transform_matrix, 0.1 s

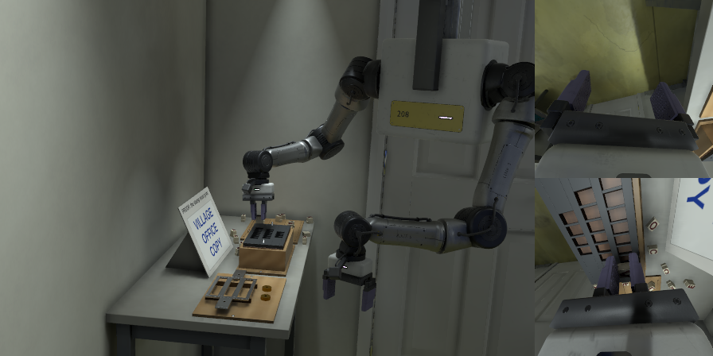R 187 -490 120, 8 13 -99, 49 -87 -7, 19. L 449 -2 58, 0 0 -100, 0 -100 0, 94. Base. Camera 1644 666 612, -78 -60 -19, -62 79 3
right matrix: 0.866 0.493 0.081 0.187 0.482 -0.867 0.129 -0.490 0.134 -0.073 -0.988 0.120; gripper: 0.019
left matrix: 1.000 0.000 0.001 0.449 0.000 -1.000 0.001 -0.002 0.001 -0.001 -1.000 0.058; gripper: 0.094
base: 0.000 0.000 0.000

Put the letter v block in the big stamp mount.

right matrix: 0.867 0.492 0.083 0.187 0.480 -0.867 0.131 -0.489 0.137 -0.074 -0.988 0.113; gripper: 0.000
left matrix: 1.000 0.000 0.000 0.449 0.000 -1.000 0.000 -0.002 0.000 0.000 -1.000 0.057
